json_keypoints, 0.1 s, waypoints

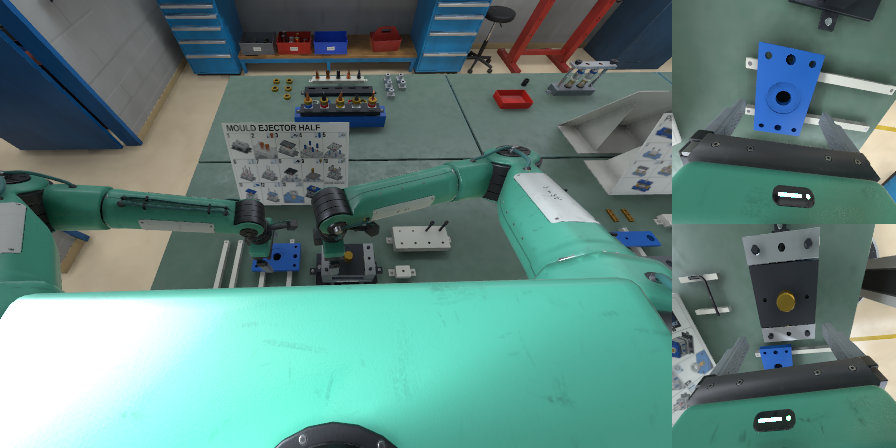R 357 3 170, 0 1 -100, -100 -7 0, 110. L 395 197 81, 0 0 -100, -100 1 0, 110. Base. Head -2 61. Camera 121 1 750, 48 -2 -88, -3 -100 0
{"right": {"points": [356.9, 2.3, 290.0, 422.2, 8.1, 170.3, 292.6, -1.5, 169.7]}, "left": {"points": [395.9, 197.7, 201.2, 330.3, 197.8, 81.6, 460.3, 196.8, 80.9]}, "base": [0.0, 0.0, 0.000], "head": [-0.028, 1.064]}

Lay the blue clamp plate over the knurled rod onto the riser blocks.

{"right": {"points": [376.6, -52.8, 286.5, 438.9, -32.5, 166.8, 314.9, -71.5, 166.2]}, "left": {"points": [395.6, 196.4, 188.7, 330.5, 196.4, 68.7, 460.4, 195.5, 68.6]}}
